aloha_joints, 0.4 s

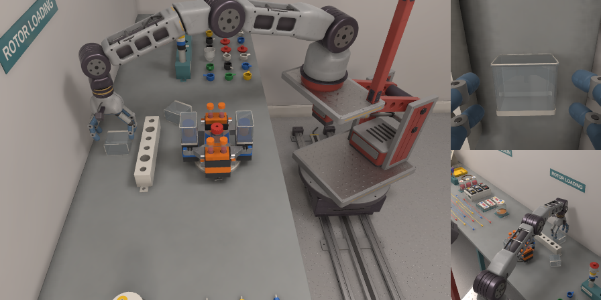R joints 5 69 38 0 74 20, 1072 -62 72, -1 0 -100, 91 -42 0, 89, tips 18 -52 147, 18 53 147, -18 53 146, -18 -53 146. Torso joints 376. Base. Camera 1157 858 785, -34 -65 -68, -89 46 0
[0.079, 1.202, 0.658, -0.001, 1.287, 0.352, 0.71, 0.018, -0.052, 0.147, 0.018, 0.053, 0.147, -0.018, 0.053, 0.146, -0.018, -0.053, 0.146, 0.376, 0.000, 0.000, 0.000]

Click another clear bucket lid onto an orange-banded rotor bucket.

[0.079, 1.243, 0.673, -0.001, 1.230, 0.352, 0.62, 0.018, -0.047, 0.147, 0.018, 0.047, 0.147, -0.018, 0.047, 0.146, -0.018, -0.048, 0.146, 0.376, 0.000, 0.000, 0.000]
